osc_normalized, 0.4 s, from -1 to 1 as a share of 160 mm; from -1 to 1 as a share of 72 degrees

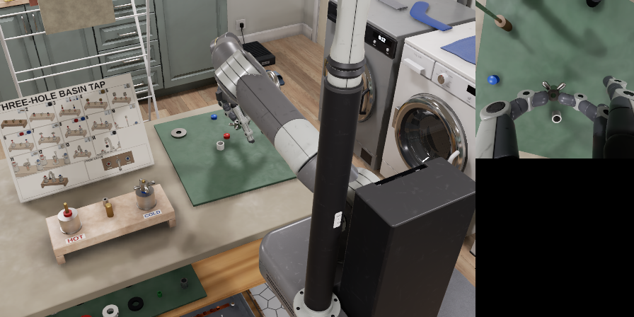R 774 -92 72, 1 -12 -99, -97 -23 2, 16, tips 0 -23 159, 30 97 175, 0 16 160, -30 100 174. Base. Camera -552 558 1054, 71 -35 -61, -45 -89 -2

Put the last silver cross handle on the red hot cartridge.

[-0.200, 0.518, 0.128, 0.002, -0.005, 0.224, 0.98, 0.000, 0.000, 0.000, 0.000, -0.008, 0.003, 0.000, 0.000, 0.000, 0.000, -0.028, 0.013, 0.000, 0.000, 0.000]
